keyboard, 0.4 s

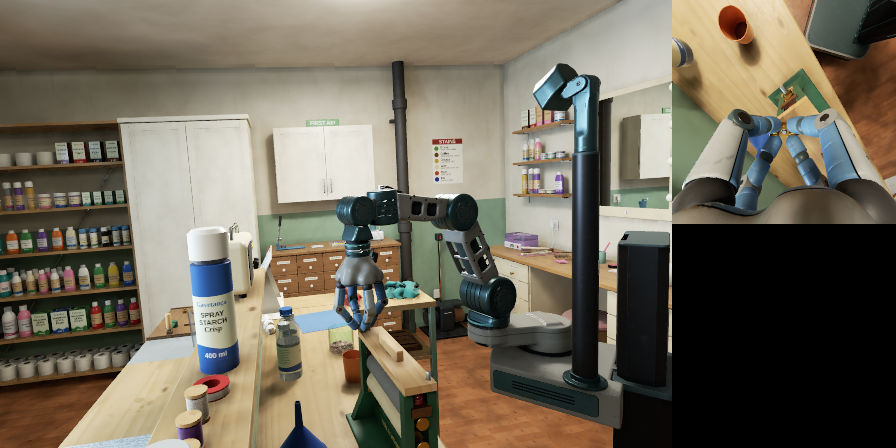R 41 322 871, 0 100 0, 32 0 -95, 17, tips 0 -18 156, 18 0 156, 0 17 156, -17 0 156. Base. Camera 564, -1 10 99, 100 6 0

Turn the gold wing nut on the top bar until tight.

> a1 e8 x17 thumb 0 10 -5 index -14 0 -8 middle 0 -14 -8 ring 13 0 -8
